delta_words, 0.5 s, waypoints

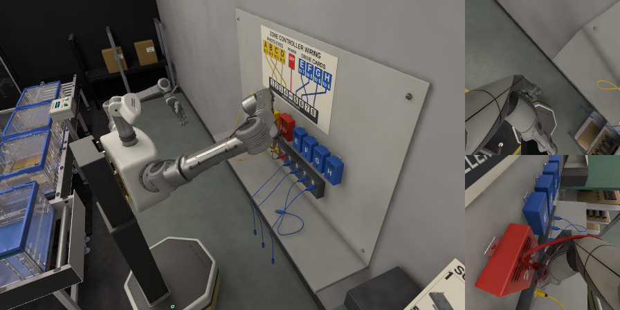R 156 793 1169, 38 75 54, 34 43 -84, 0, tips 18 39 122, 19 61 123, 7 49 68, -11 46 60. L -399 865 1565, 33 38 -86, -14 -89 -44, 104, tips 9 10 133, 25 -112 135, 6 -113 135, -11 -113 131. Base. Camera 1856, -6 60 80, 100 10 0

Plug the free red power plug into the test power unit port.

R right 0 tipaway 0 open 10t499492500i499510500m499498511r500497510 L right 2 down 1 away 1 tipaway 0i500500500m500500500 B500500500
